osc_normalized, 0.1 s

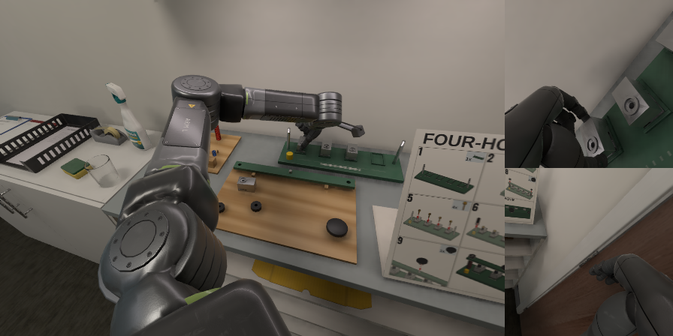R 348 -362 311, 0 0 -100, 100 0 0, 96, tips 15 -12 123, 21 106 124, 4 106 125, -13 107 122, -28 104 102. L 490 562 52, -21 33 -92, -73 -67 -7, 29, tips 16 -17 124, 15 -76 125, 6 -45 62, -10 -43 56, -22 -42 51. Base. Head 62 39. Camera 72 77 493, 31 69 -66, 88 -47 -7

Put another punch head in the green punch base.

[0.003, 0.001, -0.001, 0.000, 0.000, 0.000, -1.00, 0.000, 0.000, 0.000, 0.000, 0.000, 0.000, 0.000, 0.000, 0.000, 0.000, 0.000, 0.000, 0.000, 0.000, 0.000, -0.001, 0.003, -0.006, -0.049, -0.004, 0.000, 0.72, 0.000, 0.000, 0.000, 0.000, 0.000, 0.000, 0.000, 0.000, 0.000, 0.000, 0.000, 0.000, 0.000, 0.000, 0.000, 0.000, 0.000, 0.000, 0.000, 0.000]
